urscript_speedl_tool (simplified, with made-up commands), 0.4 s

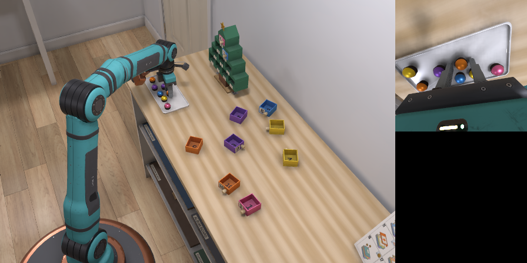R -169 1297 1530, 0 100 0, 34 0 -94, 40. Base. Camera 1322, -2 71 70, 100 3 0

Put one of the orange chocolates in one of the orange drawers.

speedl(in_tool([0.000, 0.000, 0.002, 0.00, 0.00, 0.00]), a=5)
rq_move(170)
set_base([0.000, 0.000, 0.000])
